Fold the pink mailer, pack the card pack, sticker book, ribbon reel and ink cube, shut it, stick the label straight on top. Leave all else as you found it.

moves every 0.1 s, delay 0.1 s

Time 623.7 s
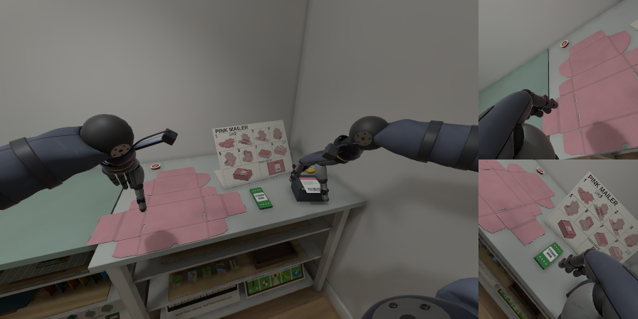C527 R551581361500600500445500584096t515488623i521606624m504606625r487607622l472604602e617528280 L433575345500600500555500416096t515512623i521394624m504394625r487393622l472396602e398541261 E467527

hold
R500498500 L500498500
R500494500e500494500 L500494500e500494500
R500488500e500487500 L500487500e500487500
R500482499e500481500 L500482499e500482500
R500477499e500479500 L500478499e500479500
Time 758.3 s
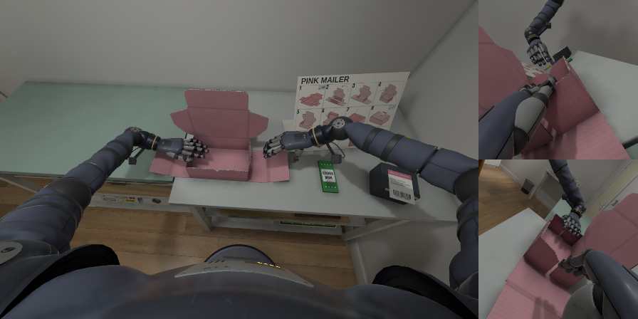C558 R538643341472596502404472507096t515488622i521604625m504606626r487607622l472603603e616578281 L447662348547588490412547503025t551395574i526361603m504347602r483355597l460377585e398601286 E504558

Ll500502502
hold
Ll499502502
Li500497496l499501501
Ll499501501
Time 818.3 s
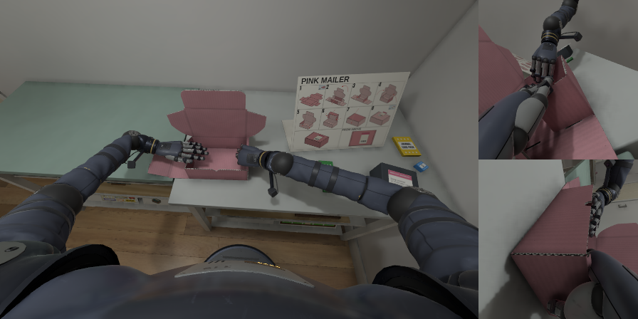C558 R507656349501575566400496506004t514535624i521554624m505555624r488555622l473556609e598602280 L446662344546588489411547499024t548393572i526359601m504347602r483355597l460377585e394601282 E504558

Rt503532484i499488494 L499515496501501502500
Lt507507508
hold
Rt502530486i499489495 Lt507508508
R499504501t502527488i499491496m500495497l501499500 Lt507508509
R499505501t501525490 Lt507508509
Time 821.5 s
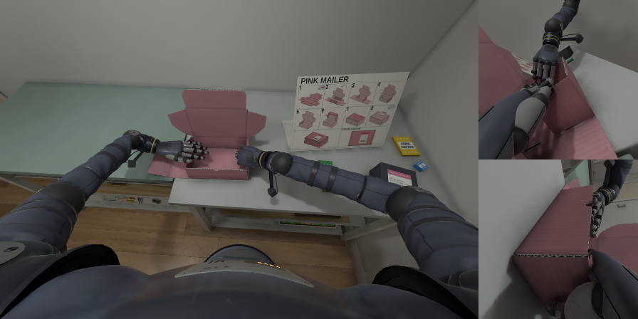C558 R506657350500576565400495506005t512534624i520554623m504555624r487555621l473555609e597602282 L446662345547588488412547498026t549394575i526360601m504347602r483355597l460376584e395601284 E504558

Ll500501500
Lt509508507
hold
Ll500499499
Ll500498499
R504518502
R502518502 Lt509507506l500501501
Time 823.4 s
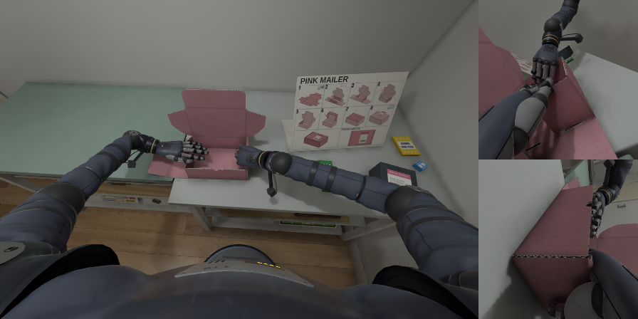C558 R506657350500576565400495505005t512533624i520553623m504554624r487554621l473555609e596602282 L446662345547588488412547499024t549394574i526362603m504347602r483355597l460378586e394601284 E504558

R499506502
R499503502
R499503501t504518494
R499503501 Lt507507507
Rt503517495
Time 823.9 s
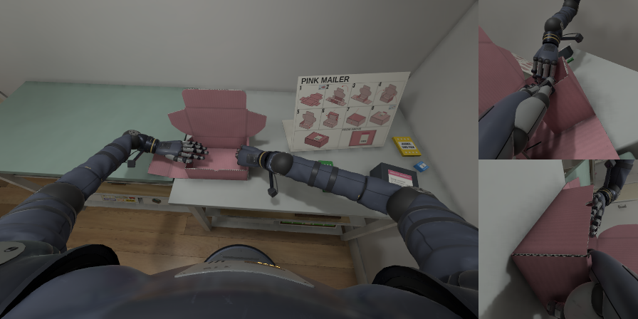C558 R506657349500576565400496505005t513534624i520554623m504555624r487555621l473555609e597602280 L446662345547588488412547499026t550394574i526360601m504347602r483355597l461378586e395601283 E504558

Rt502517495i500497499 Lt506507507
Lt506506507
Lt506506507l499500501
Rt501516495
Rt501515495 Lt506507508l499500500
Ll500502502
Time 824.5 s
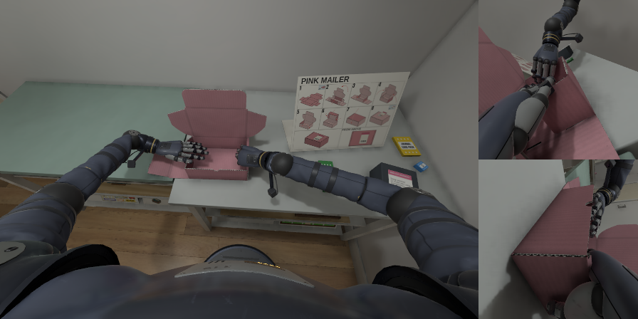C558 R507657349500575566400496505005t514534625i521554623m504555624r487555621l473556610e598602280 L446662344547588489412547499025t550394574i526360601m504347602r483355597l460377586e395601283 E504558

Ri500498499 Lt507508508l500503503
Rt501514495 Lt508509508l500498497
R499504501t500514495 Lt509509508
Lt507508508l500495494
Rt500514496m500499499 Ll500496495
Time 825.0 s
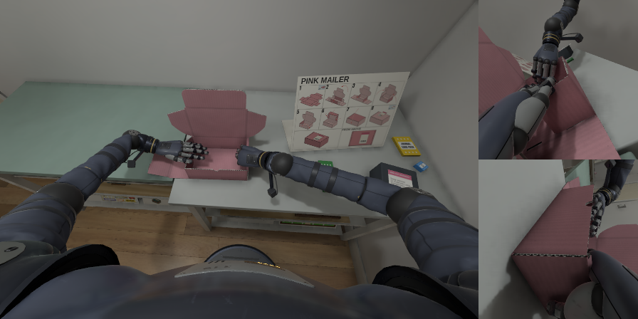C558 R506657349500575566400496505006t513534624i521554623m504555624r487555621l473556610e597602280 L446662345547588489412547499026t551394574i526360601m504347602r483355597l461379588e395601283 E504558

Ll500497495
Rt500513496i500498500
Lt506508508l499498496
Ll499498496
Rt500512496i500499499 Lt506507508l499498496
Rt499512496 Lt506507508l499499496
Lt505507508
Ll500500497
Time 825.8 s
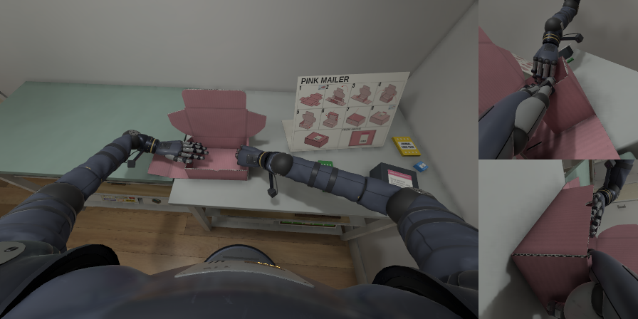C558 R506657349500575566400496505006t513534624i521554623m504555624r487555621l473556610e597602280 L446662345547588489412547499026t550394574i526360601m504347602r483355597l460376584e395601283 E504558

Lt505507508l500497495
Ll500500499
Lt505506508
Rl501499499 Lt504506508l499501502
Rt499511497i500499500m500499500 Ll499501502
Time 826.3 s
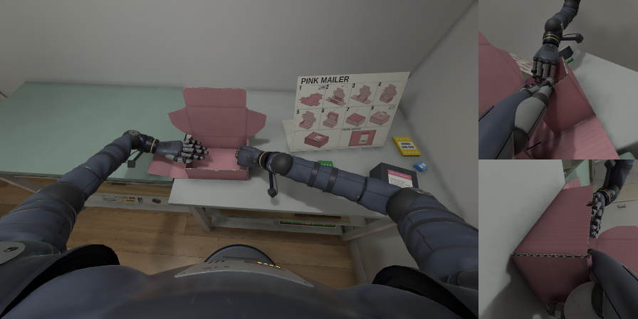C558 R506657349500575566400496505006t513534624i521554623m504555624r487555621l473556610e597602280 L446662344547588488412547499026t550394574i526360601m504347602r483355597l460376581e395601283 E504558

Rm500500501 Lt506508508l500501502
R499505501t499510497l499500500 Lt507509509l500501502
Rm500500499l499501500 Ll500501502
Rm500500499 Lt506508509l500501502
Ll500501502
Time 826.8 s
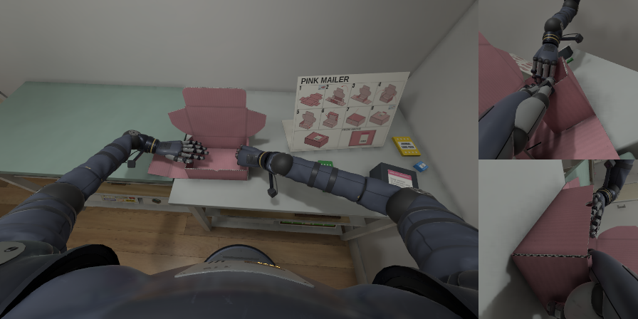C558 R506657350500575566400495505006t513533625i521554624m504555625r487555621l473556609e597602280 L446662345547588488412547499026t550394574i526360601m504347602r483355597l459377583e395601283 E504558

hold
Ll500501502
Ll501500500
Rt499509497i499500500 Ll501500501
Ll500501502
Rr501499500 Ll500501502
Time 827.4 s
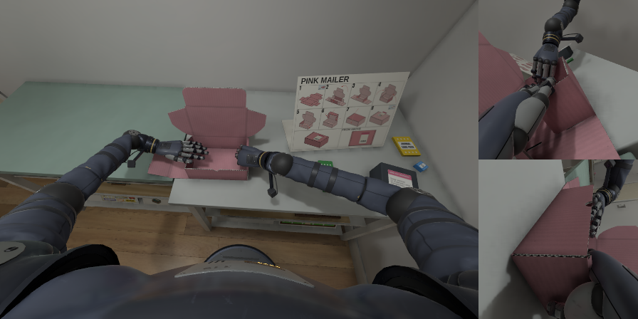C558 R506657350500575566400495505007t513533624i520554624m504556624r487555621l473557609e597603280 L446662345547588489412547499026t550394574i526359601m504347602r483355597l460377585e395601283 E504558

Rt499508498i501500500 Ll500501501
Rm500501500 Lt505507508
hold
Rt503509498i500501501r499499499
hold
Ri500501500
Rr500499500
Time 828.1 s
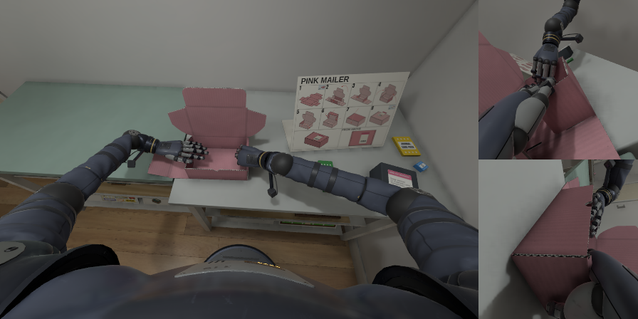C558 R506657350500575566400495505008t514533625i521556624m504556624r487556621l473557609e597603280 L446662345547588489412547499026t550394574i526359601m504347602r483355597l460378586e395601283 E504558

R499506501t502510497i500500499m500499500 Ll500500499
R499509501i500499500
R499512501 Ll500499499
R500514501
R500516501 Lt506507508
hold
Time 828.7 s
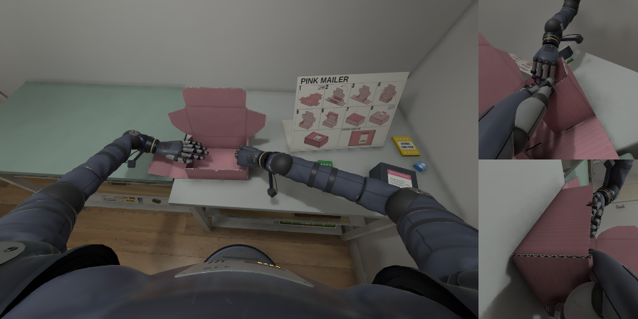C558 R506657350500575566400495505008t513533625i521555624m504556624r487556622l473557609e597603281 L446662345547588489412547499026t549394574i526359601m504347602r483355597l460377584e395601284 E504558

Lt507508507l500501501
Rr501498499 Lt508509508
Lt509510508
Lt510509508
Rr500499500
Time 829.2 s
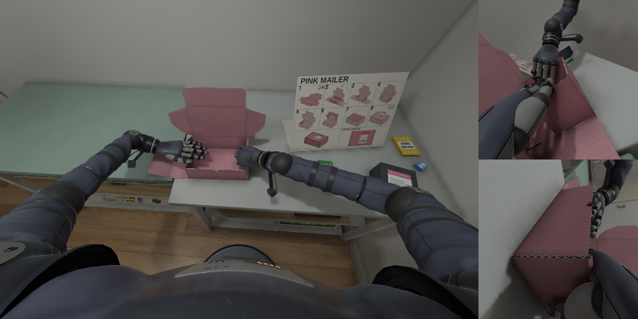C558 R506657350499576565400495505008t513532625i521555624m504556624r488555621l473557609e597602281 L446662345547588489412547499027t550395575i526359600m504347602r483355597l460377585e395601284 E504558

Lt508508507
hold
Rt503513496i500499499 Lt507507507
Rt503514496i500498499m500499500r500498499 Lt509508507
Lt507506507
Lt505506506
Li500501500
Lt503506507
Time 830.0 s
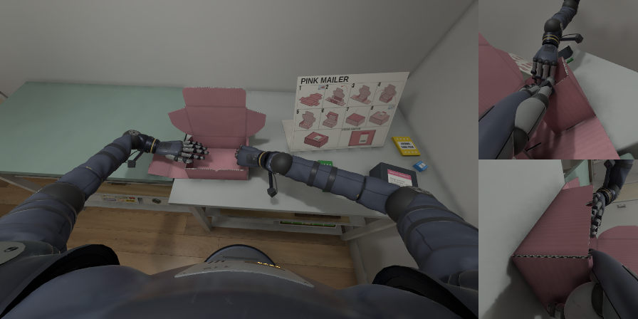C558 R506657350500576565400495505007t512533624i521555624m504555624r487555622l473557609e597602282 L446662345547588489412547499026t549394574i526359600m504347602r483355597l460377585e395601284 E504558

Lt504505507i501497496
Lt504505507
hold
Lt504506507i500496495
Rt504518494i499497499m500498499
Rt504519494i499496499
Rt504520494 L498517497
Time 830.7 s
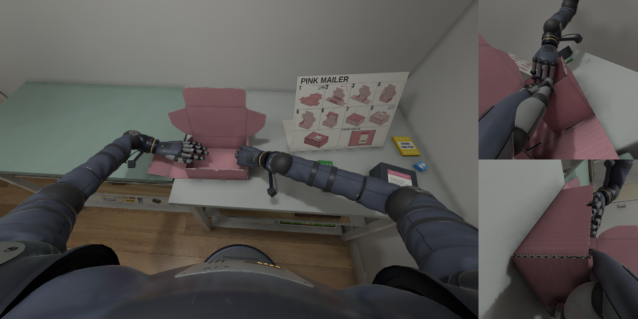C558 R506657350500576565400495505006t512533624i520554624m504555624r487555622l473557609e597602282 L446662345547588489412547499025t548394574i526359601m504347602r483355597l460377585e395601284 E504558

R500515501 Lt505506508
hold
Lt505507508
hold
Lt506508508
Lt510509508l501500501
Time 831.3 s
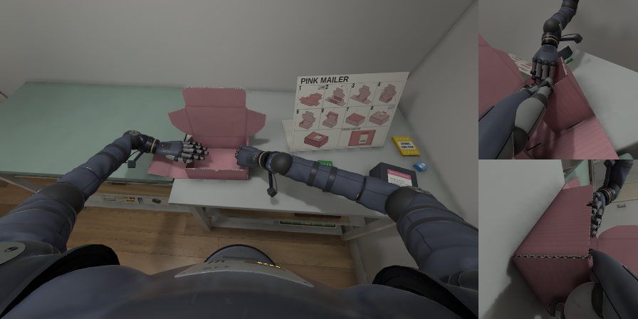C558 R506657350500576565400495506006t512533624i520554624m504555624r487555622l473557609e597602282 L446662345547588489412547499025t548394574i526359601m504347602r483355597l460377585e394601284 E504558

hold
hold
Ll500502503
Ll499503503
Rt505524491i500494497m500497498r500497499 Lt507508508l499500499
Rt506527489i500492496m500496498l500499500
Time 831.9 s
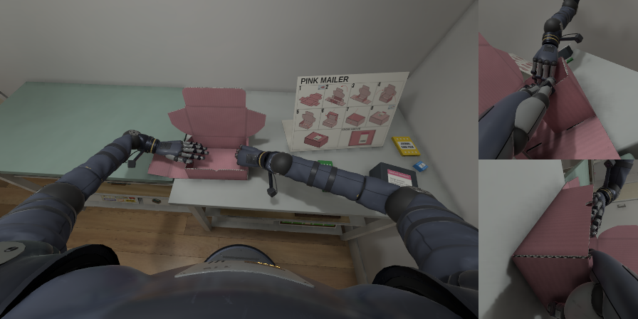C558 R506657350500576565400495506006t512533624i520554624m504555624r487555622l473557609e597602281 L446662345547588489412547499026t550394574i526359601m504347602r483355597l460379588e395601284 E504558

R500516502r501497499 Ll500498498
Ll500499499
Lt506508508
Ll500499499
Lt506507508l500499500
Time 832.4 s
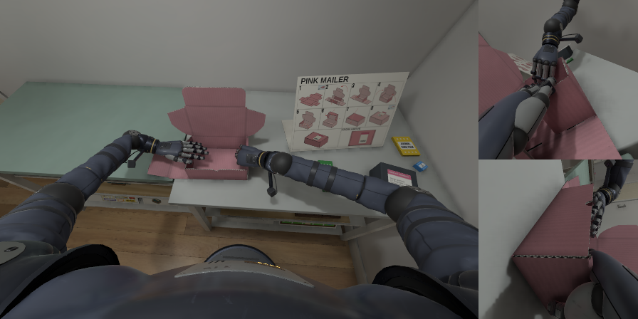C558 R506657350500576565400495505005t512534624i521554623m504555624r488555622l472556609e597602282 L446662345547588489412547499027t550395575i526359600m504347602r483355597l460376584e395601284 E504558

Lt505506507
Lt504506507l500501501
Lt503506507
Rt506531486i499490496m501495498r500496498l500499500 Lt503506507
R501515501t507534484i499489495m501494497 Lt503505507
hold
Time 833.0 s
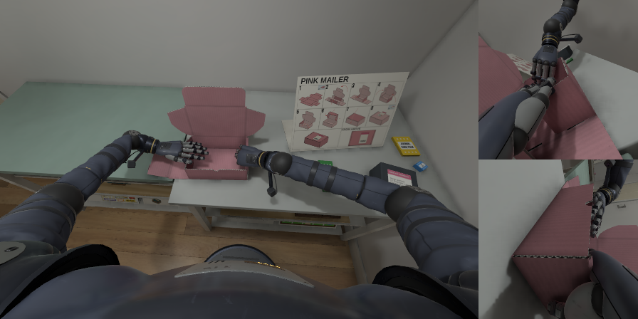C558 R506657350500576565400495505005t512534624i520554623m504555624r488555622l472556609e597602282 L446662345547588489412547499026t550395574i526359600m504347602r483355597l460376584e394601284 E504558

R501514501l501498499
Lt504507507
Lt503506507i500501500
Rl500499500 Lt506508508l500501501
Lt508508508i500497496
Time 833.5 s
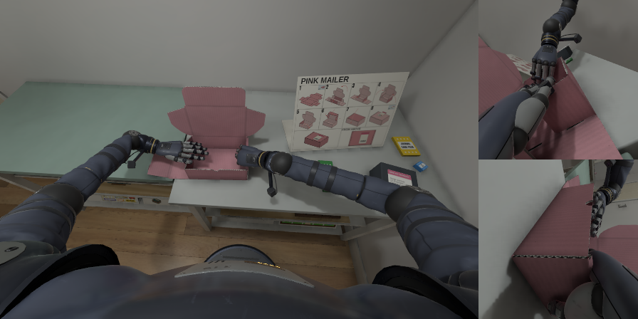C558 R506657350500576565400496506004t512535624i519553623m505554624r487555621l473556609e597602282 L446662345547588489412547500025t549394573i526360601m504347602r483355597l460376584e394601283 E504558

hold
hold
R500516501 Lt505508508i501496495
R500517501t506527489i501493497m500496499r501497499
R500520501t505523491i501495498m499498499 Lt505507508
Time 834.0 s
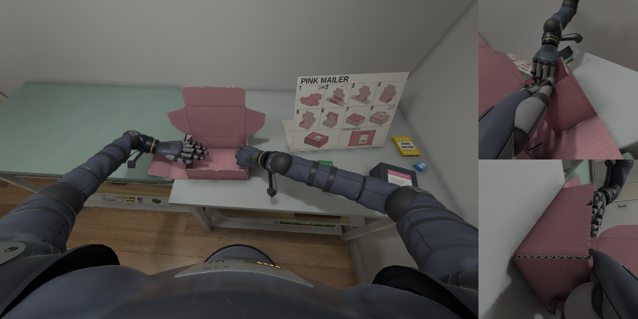C558 R506658350500576565400495506004t512535624i519553623m505554624r487555621l472556609e597602282 L446662345547588489412547499026t550395574i526360601m504347602r483355597l460377585e394601284 E504558

R500522501t505519493i501497499m499499499r500498499 Lt507508508l499500500
Rt504517495i500498500m500499500 Lt505507508
Rt504516496i500499500m501500500r500499500 Lt503506508
Rt505515496i500500499
Rt505514496 Lt502505507
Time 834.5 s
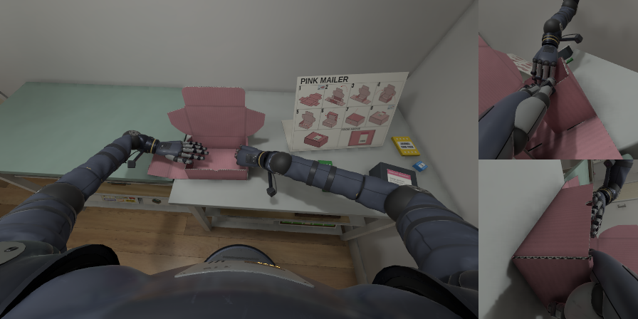C558 R506658350499577564400495505006t511533624i521553624m505555624r487555621l472556609e596602283 L446662345547588489412547499026t550395575i527359601m504347602r483355597l459377585e395601284 E504558

Rt505513496i500501500m499500500 Ll500501501
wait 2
Rt505512497 Ll501500500
Rm500501500
R501522502t505511497i500501500 Lt503505506
Rt505510498i500501501
hold
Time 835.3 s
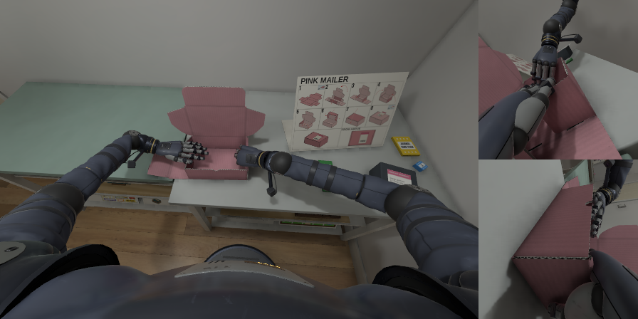C558 R505658350499577564400495505008t511532624i521555624m504556624r488555622l472555609e596602283 L446662345547588489412547499026t549394574i527359601m504347602r483355597l460378585e394601284 E504558

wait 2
Rt504510498
hold
Ll499500500
Lt502505506
hold
Lt502504506
Lt502504507
R502518502t505513496i500499499
R502512502
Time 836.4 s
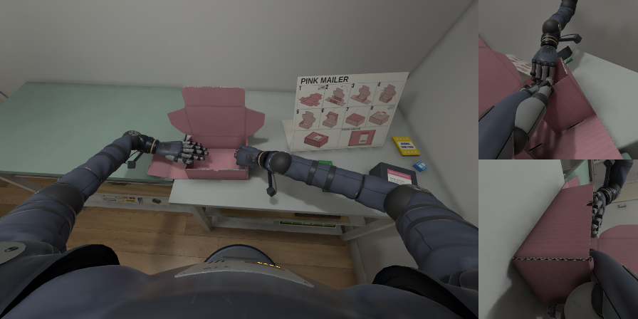C558 R505658350499577564400495505009t511532625i521555625m504556624r488555622l472555609e596602283 L446662345547588490412547500025t549394574i527359600m504347602r483355597l460377585e394601284 E504558

R502506502m500499500 Ll501500500
R501500502 Lt501505507
R501498502t503512497r500498499 Lt501506507
R500499501 Lt502506508i500501500
Rt500511497i500499500
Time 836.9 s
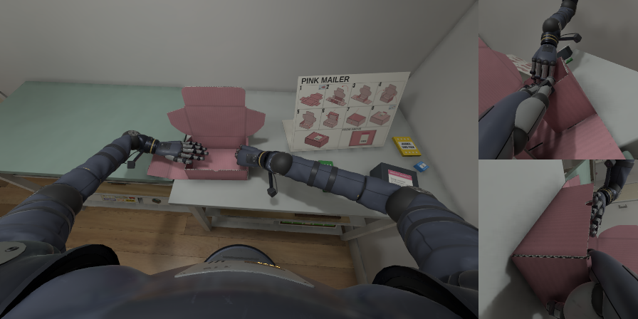C558 R506657349501576566400496505006t515534624i521555624m504556624r487556622l473556609e597602281 L446662344547588490412547500026t550394573i527359601m504347602r483355597l461377585e394601282 E504558

Lt501506508i500497496l499500500
Rt499511497 Lt501506508
Lt501506508
Rt498511497 L498517497t500505508
L496517497
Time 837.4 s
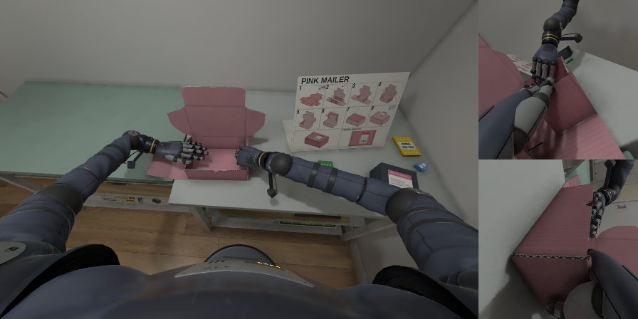C558 R506657349501575566400496505006t515534625i521555624m504556624r487556622l473556609e597603280 L446662344547588490412547500026t550394573i526360601m504347602r483355597l460377584e394601283 E504558

L496517497t499505508l500501501
L496517497t499504508
Rt497510497
Lt499505508l500500501
hold
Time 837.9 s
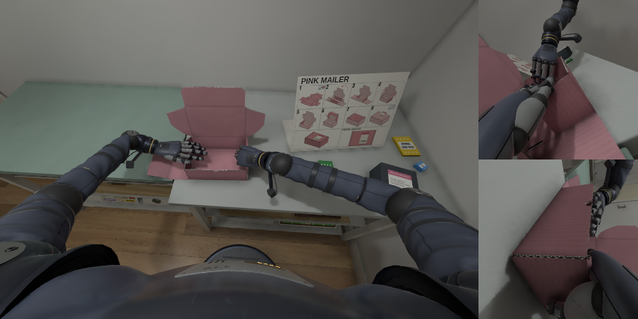C558 R506657349501575566400496505006t514534625i521555624m504556624r487556622l473556609e597603280 L445662344547588489412547500025t550394574i526360601m504347602r483355597l460377585e394601283 E504558

hold
Lt498505509l500502503
Ll500503503
Rt498519493i500495498m501497498r501496498 Lt497505509
Rt500529487i499489495m501494497r501495498l500498499 Lt498505509
Rt501533485i499488495m501493497r501494498l501497499 L499508498500500502500t499506509l500499498
Rt501533485i499488495m500492497 L499491500499500501500t500506509l500498498
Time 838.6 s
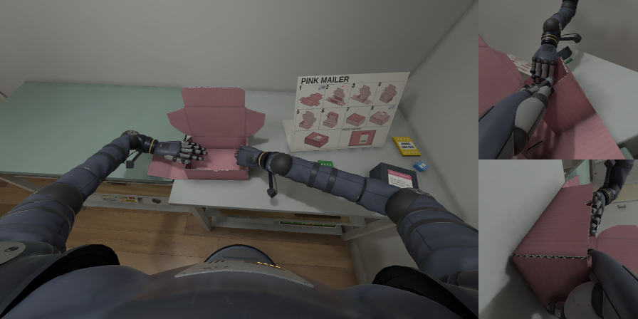C558 R506657349501575566400496506005t513535624i521554624m504555624r488556622l473556609e597603280 L445662344547588489412547500025t550394574i526360601m504347602r483355597l460380588e394601283 E504558

L499480503503499502500t501506507l500497496
R500501501t501533484m500493497 L500477504509498507500t500503504l500498498
Rr501494497 L500478501513497511500t505499497e473481484
L500480500514497512500t505497494
Ri499487494 L500481502514497512500t504497494l500501501
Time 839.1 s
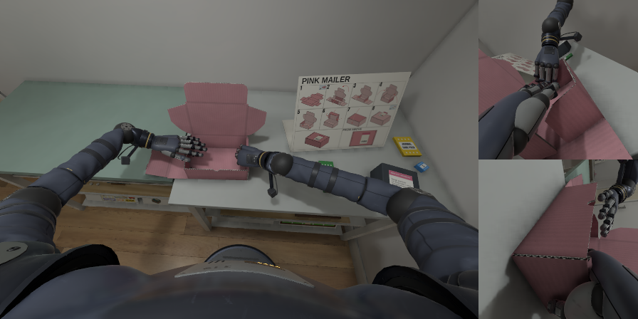C558 R506656349500575566400496505004t513536624i521554624m504555624r488555622l473555609e598602279 L445653345538593500407538502031t551400582i526360601m504347602r483355597l460376584e385595277 E504558

L500482503514497512500t502498495
L500482502514497512500
L501482502514497512500
L501482502513497512500
L500483503513497512500
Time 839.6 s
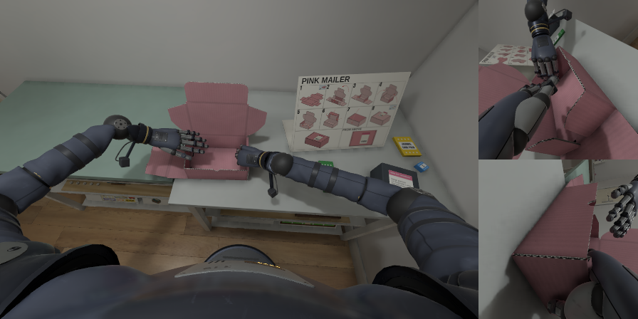C558 R506657349500575566400495505004t513536624i520554624m504555624r488555622l473555609e598602279 L444643347514595526401514504028t555396575i526360601m504347602r483355597l460377585e376585271 E504558

L500488502511498509500
L500494501
L500499500501500501500
hold
Rt500532484r500495498
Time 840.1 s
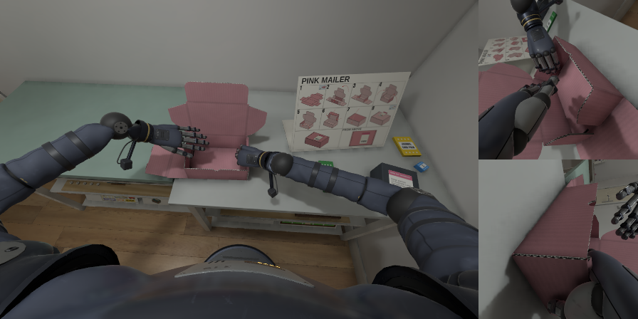C558 R506657349500575566400495505004t513536624i520554624m504555624r488555622l473555609e598602279 L444637348501591540400500502028t556396575i526360601m504347602r483355597l460377585e373581269 E504558

Lt503501501i500498498m500500501
Lt519519511i499506506m500506506r500502503
Lt521547530i497520517m500521517r502510510l502503504
Lt499575543i495530521m500530518r503522518l506508509
Lt456588539i496522514m500536515r504526517l510515514
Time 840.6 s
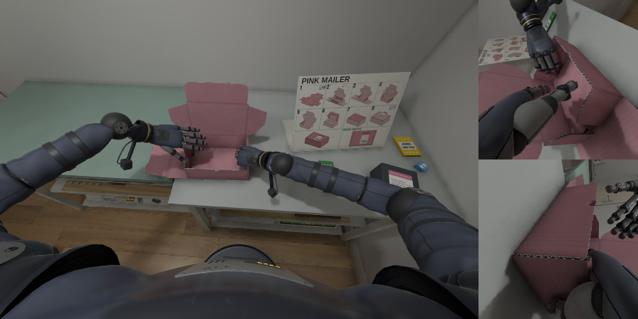C558 R506657349500575566400495505004t513536624i520554624m504555624r487555622l473555609e598602279 L444637348501592540400500502045t577427595i524373613m504361614r484362604l461379588e373581269 E504558

Lt445569520i498516508m500525508l509515513
Lt460538503m500514503r502516507l505509507
Lt483518497r501511504l502504503
Lt490507498
L501501503t493490500i500508501m500509500r500511501l501506503
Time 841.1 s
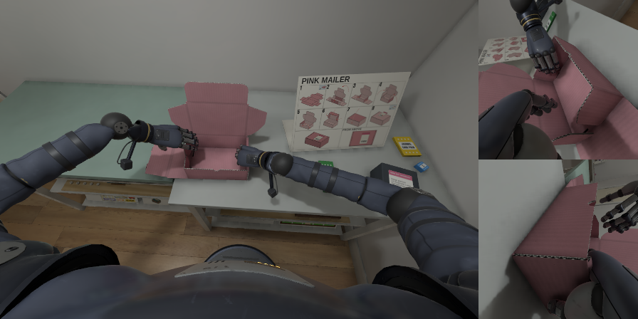C558 R506657349500575566400495505004t513536624i520554624m504555624r487555622l473555609e598602279 L444637348501592540400500502096t521511624i521394624m504393625r488392621l471396602e373581269 E504558

L501503507t496484501i500515501m500513500r500513500l501509505
L502505510500501500500i500514500m500512500r500512500
Rt499532485m500492496l500499500 L502506510t500489500i500512500m500512500r500511500l501506503
L501507509t500487500i500513500m500512500r500512500l501508503
L501509508t500488500i500512500m500512500r500512500l500510502
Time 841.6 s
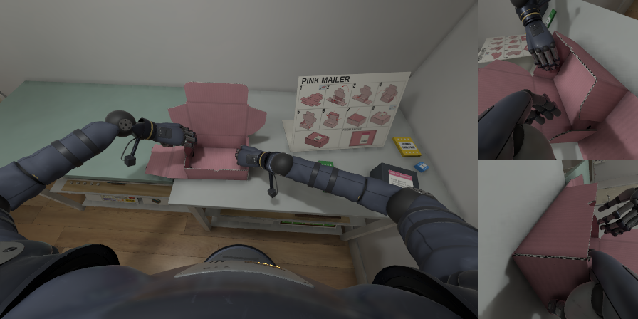C558 R506657349500575566400495505004t512536624i520554624m504555624r487555622l472556609e598602279 L444639352501592540400500502065t515493625i521413625m504411625r488410622l472406607e375583272 E504558

Rl501498499 L501510506t500496500i500505500m500511500r500510500l500510501
L501510503t500498500i500503500m500505500r500505500l500505500
L500510501m499500500r500503500l500506500
L501509500t500489498i500507499m500501499l500504500
L501508500t500498500i500501500m500501500
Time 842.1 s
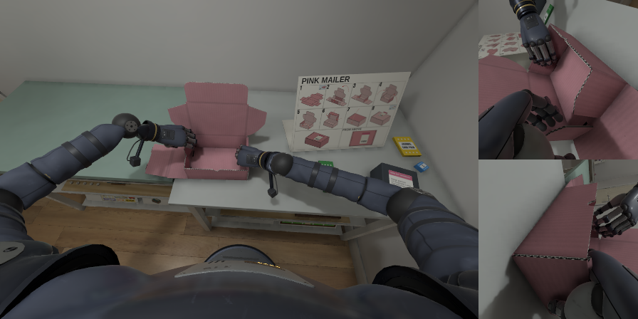C558 R506657349500575566400495505004t512536624i520554624m503555624r487555622l472555609e598602279 L445645355501592540400500502046t515484625i521423625m504421625r488422622l473420609e378586274 E504558

L501507500t501490498i500506499m500506499
L500507500t500504501i500497501m500501501
L500506501
L500505501
L500504500i500499500
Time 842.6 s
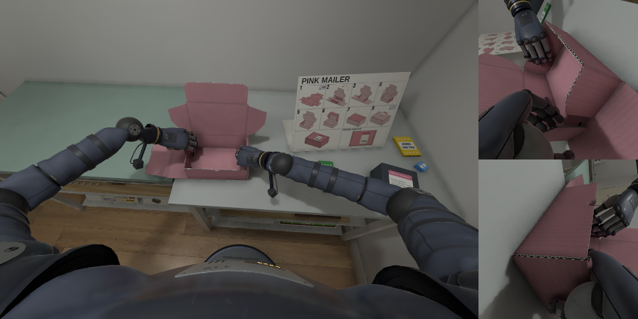C558 R506657349500575566400495505004t512536624i520554624m503555624r487555622l472555609e598602279 L445648355501592540400500502042t515481625i521424626m504424626r488423622l473421609e379588274 E504558

L501503500t500494500i500506500m500506500r500505500l500505500
L503501500t500494500
L504500500t500494500i500506500m500506500r500505500l500505500
L504500500t500495500i500507500m500506500r500505500l500505500
L503500500t500495500i500507500m500506500r500505500l500505500
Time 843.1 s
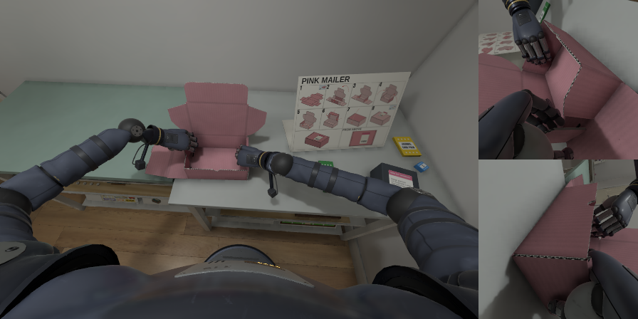C558 R506657349500575566400495505004t512536624i520554624m503555624r487555622l472555609e598602279 L446649355501592540400500502030t515476625i521430626m504430626r488428622l472427609e379589274 E504558

L503500500t500495500i500507500m500506500r500505500l500505500
L503500500t500495499i500507499m500506499r500505500l500505500
L503500500t500495499i500507499m500506499r500505500l500505500
L503500500t500496500i500506500m500506500r500505500l500505500
L503500500i500504500m500505500r500505500l500505500
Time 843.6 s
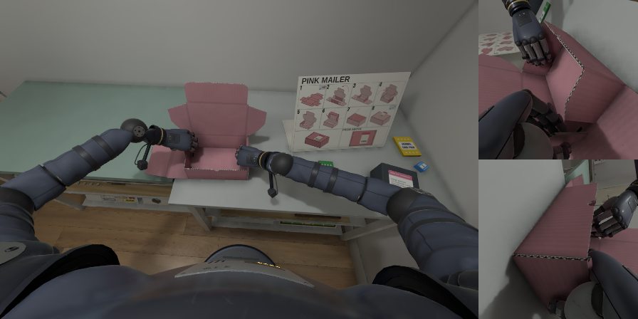C558 R506657349500575566400495505004t512536624i520554624m503555624r487555622l472555609e598602279 L448649355501592540400500502011t515468624i521443625m504441625r488437622l472436609e380589275 E504558

L503500500t500497500i500505500m500505500r500505500l500505500
L504500500t499495500i500505500m500505500r500505500l500505500
Rt498532485 Li500504500m500505500r500505500l500505500
Lt500495500i500503500m500504500r500505500l500506500
L500501499t501494498i500503499m500502499r500509500l501509500
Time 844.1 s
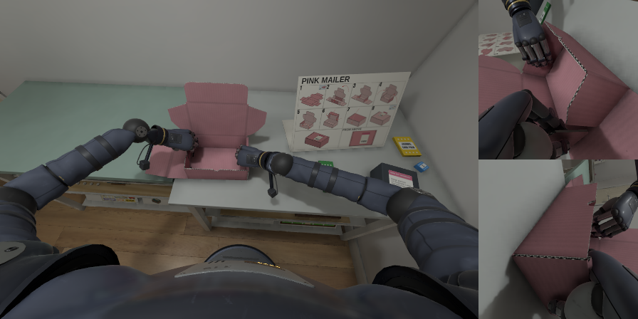C558 R506657349500575566400495505004t512536624i520554624m503555624r487555622l472555609e598602279 L449649355501592540400500502001t515464625i521448626m504447626r488444622l472443609e381590275 E504558

L500502498t502483493i499509496m500505497r500508499l501507500
L499504497t503472487i499514493m500507495r501505498l501503499
L499504497t503469485i498515492m501507495r501506497l501503499
L499504497i497516492m501508496
L499504498i494515493m501507497r501504498l501502499
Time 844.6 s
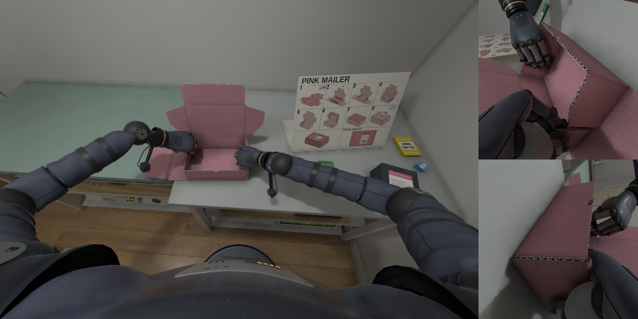C558 R506657349500575566400496505004t511536624i520554624m503555624r487556622l472556609e598602279 L449651353501591541400500503000t516462624i525451625m504449624r487449622l472449610e381590274 E504558

L499503499r501505498
Li499517492
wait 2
L499503498
L499504497
L499505496
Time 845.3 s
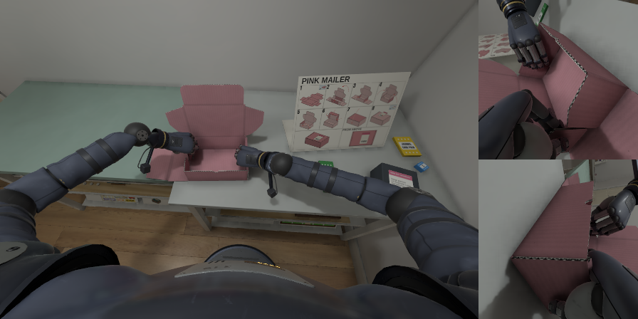C558 R506657349500575566400496505004t511536624i520553624m503555624r487556622l472557609e598602280 L449652353502591540400500503000t515461624i520449625m505449625r487449622l472449609e380590274 E504558

L499506496
L499506497
hold
hold
L499505498
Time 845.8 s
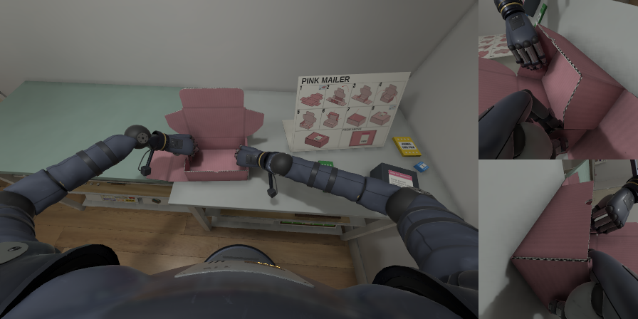C558 R506657349500575566400496504004t511536624i520553624m503555624r487556622l472557609e598602280 L449653352502591541400500503000t514461624i520449625m505449625r487449622l472449609e380591273 E504558

L499506497t505471486r501506497l500501500
L499507496
L498507496
L498507497e499498501
hold
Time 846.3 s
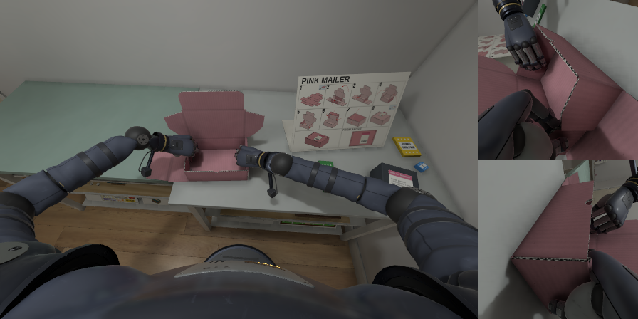C558 R506657349500575566400496504004t511536624i520553624m503555624r487556622l472557609e598602280 L450653351502591542400500503000t514461624i520449625m505449625r487450622l472450609e380591273 E504558

Rt499531485l500497499
hold
Rt498528487i500490495m501493496
R502505501t497523490i501492497m501494497r501495498
R502509501t497519493i501495498m501495498
R502514501t498517494i500497499m501496499r501496498l500498500
